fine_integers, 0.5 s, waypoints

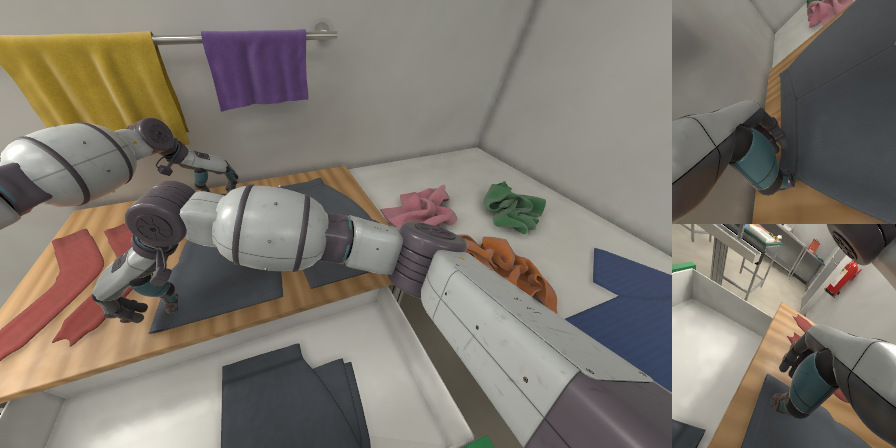R 489 379 206, 1 1 -100, -24 97 1, 41, tips 22 27 153, 30 88 154, 6 88 154. L 922 396 201, 13 10 -99, -59 81 0, 40, tips 22 -28 153, 30 -88 154, 6 -89 155. Base. Head 0 42. Camera 237 0 672, 74 0 -67, 0 -100 0
48912,37900,20574,-3749,31078,115,4062,2158,2723,15329,2967,8838,15432,599,8813,15445,92234,39562,20067,-9289,28353,842,3987,2176,-2796,15282,2986,-8785,15412,589,-8862,15483,0,0,0,1,7340

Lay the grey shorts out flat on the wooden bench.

48921,37310,18311,-3752,31075,118,3984,2159,2672,15335,2964,8765,15446,593,8852,15451,92107,39587,17884,-9292,28343,848,3975,2184,-2835,15284,2986,-8737,15410,537,-8814,15430,-11,-9,-1,-2,7340
